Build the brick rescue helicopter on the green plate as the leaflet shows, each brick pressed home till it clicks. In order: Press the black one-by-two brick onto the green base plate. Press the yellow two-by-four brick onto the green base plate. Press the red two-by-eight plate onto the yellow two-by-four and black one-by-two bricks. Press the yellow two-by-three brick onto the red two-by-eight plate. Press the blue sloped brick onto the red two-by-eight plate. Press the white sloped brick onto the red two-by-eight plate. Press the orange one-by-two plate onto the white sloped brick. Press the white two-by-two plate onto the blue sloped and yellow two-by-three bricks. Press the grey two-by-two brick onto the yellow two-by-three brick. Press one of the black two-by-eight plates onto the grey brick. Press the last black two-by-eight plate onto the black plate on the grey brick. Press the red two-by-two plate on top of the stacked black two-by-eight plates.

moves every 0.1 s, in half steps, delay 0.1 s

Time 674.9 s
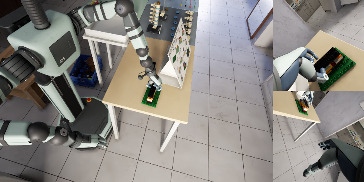C556 R456690305500600500598500518081t513490603i518589604m503590605r489590602e367620290 L531707398483598490406486532023t513486590i514437590m505463554r492464548e485597440

L493462580505498498500m500500505r500501505
L492486601505500498500m500500505r500501504
L493500608505500498500t500501500m500500504r500501504
L495504611505500498500m500500503
L499504610506500496500
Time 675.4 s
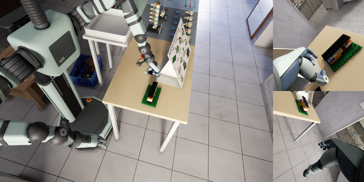C556 R456690305500600500598500518081t513490603i518589604m503590605r489590602e367620290 L529701422485599495406488530029t513490591i513432591m505463561r492466554e483589455

L505504610508500496500
L511504606507500498500e501506564
L518506604505498498500
L523516604506498496500
L524530593506500496500
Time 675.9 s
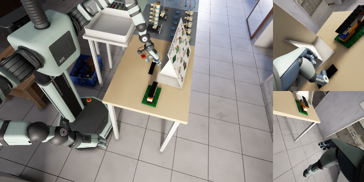C556 R456690305500600500598500518081t513490603i518589604m503590605r489590602e367620290 L533703451488599500405489529029t513490591i513432591m505463562r492466555e483591472

L516554567
L511572542503500499500
L504564518
L500544506
L497520501
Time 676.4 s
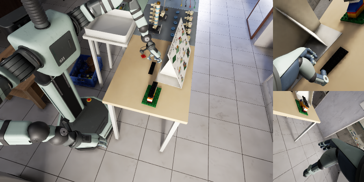C556 R456690305500600500598500518081t513490603i518589604m503590605r489590602e367620290 L536718465490599503405489529029t513490591i513432591m505463562r492466555e489604477

hold
hold
hold
L500498500
hold
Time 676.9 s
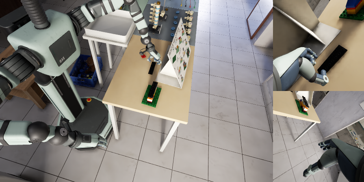C556 R456690305500600500598500518081t513490603i518589604m503590605r489590602e367620290 L536720465490599503405490529029t513490591i513432591m505463562r492466555e489605477

hold
hold
L498498499
hold
L498498499
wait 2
L497502501
L497512503500498500500
L498522506
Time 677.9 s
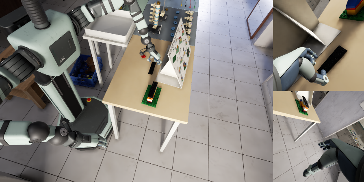C556 R456690305500600500598500518081t513490603i518589604m503590605r489590602e367620290 L536720465490599503405490529029t513490591i513432591m505463562r492466555e489605476

L498532506500496500500
L496538505
L496532505
L497520501
L500510500
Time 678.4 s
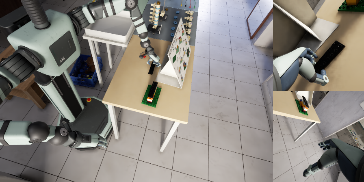C556 R456690305500600500598500518081t513490603i518589604m503590605r489590602e367620290 L536729466490599503404489526029t513490591i513432591m505463562r492466555e491613476

hold
L496502501
Lt500498500i500501501
Lt501495500i501505501
hold
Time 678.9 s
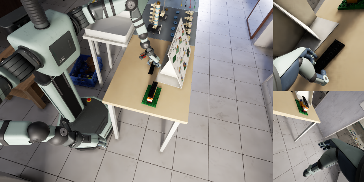C556 R456690305500600500598500518081t513490603i518589604m503590605r489590602e367620290 L536729466491600503404490526028t513489591i513433590m505463562r492466555e491613476

L496500501t501495500
Li500504501
Li500504501
Li500504501
Lt500498500i500505501
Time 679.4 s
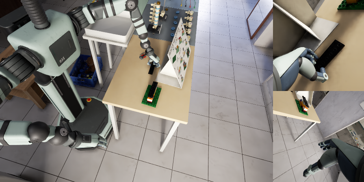C556 R456690305500600500598500518081t513490603i518589604m503590605r489590602e367620290 L536729466490599503404490526019t514483591i514440591m505463562r492466555e492613476

Lt500497500i500505500
Lt500496500i500503500
Lt500498499i500502499
Lt500495498i501505498m500500498r500500498
Lt500493498i501507497m500500497
Lr500500498
Lm500500497r500500498
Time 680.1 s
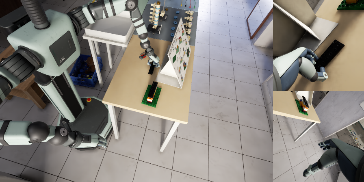C556 R456690305500600500598500518081t513490603i518589604m503590605r489590602e367620290 L536729466490599503404489526016t514482591i514442592m505463560r492466553e491613476

Lm500500497r500500498
Lr500500498
L499498502
L499486502m500500497r500500498
L499472502
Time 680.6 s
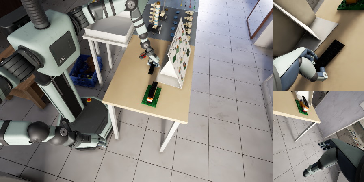C556 R456690305500600500598500518081t513490603i518589604m503590605r489590602e367620290 L536728466490599503404489526016t514482591i514442592m505463556r492466551e491612476

L498446499500498500500
L496424494500496500500m500499498r500499498
L495410485500488500500
L492410474500480500500
L491428452500468500500
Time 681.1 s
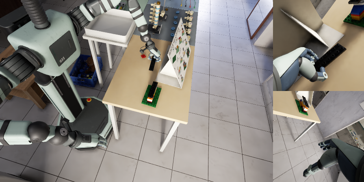C556 R456690305500600500598500518081t513490603i518589604m503590605r489590602e367620290 L535708462490599502402489518017t514482591i514442592m505462553r492465548e485594474

L490454433500456500500t501493497r500499499
L488476421501448498500
L486494421501446498500
L486500421500446500500
L486498421500446500500
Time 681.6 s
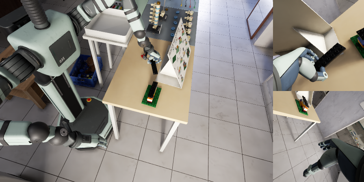C556 R456690305500600500598500518081t513490603i518589604m503590605r489590602e367620290 L532702441490599497404489472017t514482591i514442592m505462553r492464547e483589451

L488498421499446497500
L488500421499444497500
L488500421500446500500
L486498421500446500500
L486498421499446497500
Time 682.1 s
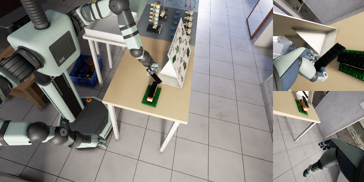C556 R456690305500600500598500518081t513490603i518589604m503590605r489590602e367620290 L529702419493599493431490429017t514481591i514442592m505462553r492464547e480597429

L485500423499448497500
L486504427498450499500
L487508434498456499500
L491516454500470500500
L493518476500484500500
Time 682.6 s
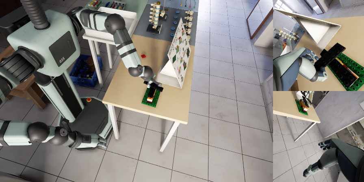C556 R456690305500600500598500518081t513490603i518589604m503590605r489590602e367620290 L526704400497600491466490406016t514481591i514442592m505462553r492464547e476611413

L496512492498494499500
hold
hold
hold
hold
hold
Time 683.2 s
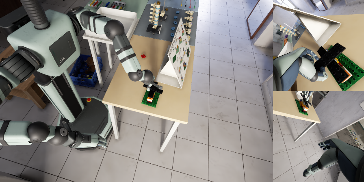C556 R456690305500600500598500518081t513490603i518589604m503590605r489590602e367620290 L525706399497599490469490406016t514481591i514442592m505462553r492464547e476613411

hold
L500500506
hold
hold
hold
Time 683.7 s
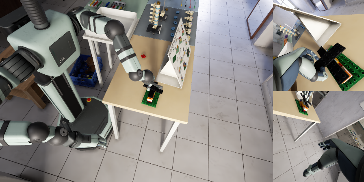C556 R456690305500600500598500518081t513490603i518589604m503590605r489590602e367620290 L526706399497599490468490406016t514481591i514442592m505462553r492464547e476613412

L497504509493500478500
L495508513488500462500
L495504509489500471500
L497502503
L499502502
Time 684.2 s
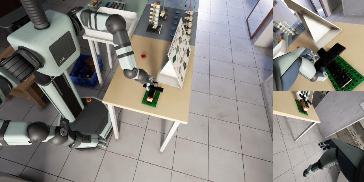C556 R456690305500600500598500518081t513490603i518589604m503590605r489590602e367620290 L526707400516597484467490406016t514481591i514442592m505462553r492464547e478609416

L499504502
Lt499494497
hold
hold
hold
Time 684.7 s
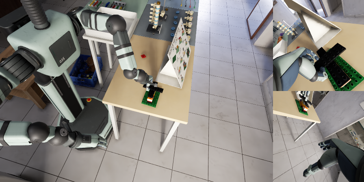C556 R456690305500600500598500518081t513490603i518589604m503590605r489590602e367620290 L526708400516597484467490406016t514481591i514442592m505462553r492464547e478610415

hold
L500500500
L498500499497500501500
hold
hold
L499500502
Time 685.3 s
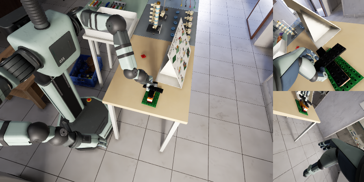C556 R456690305500600500598500518081t513490603i518589604m503590605r489590602e367620290 L525708399516597483467489406016t514481591i514442592m505462553r492464547e478610416

L499502502
hold
L499502504
L499502504
hold
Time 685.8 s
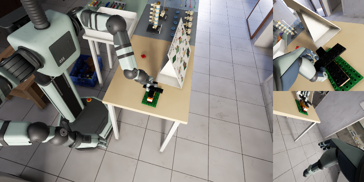C556 R456690305500600500598500518081t513490603i518589604m503590605r489590602e367620290 L526709399516597483467489406016t514481591i514442592m505462553r492464547e478610416

hold
L499496504
L499494504
hold
L499498502
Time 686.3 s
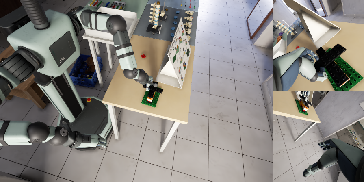C556 R456690305500600500598500518081t513490603i518589604m503590605r489590602e367620290 L526708399516597483467489406016t514481591i514442592m505462553r492464547e478610416

hold
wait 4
L497500503499498497500
L497500503499498496500
L499502504499498496500
L499502502
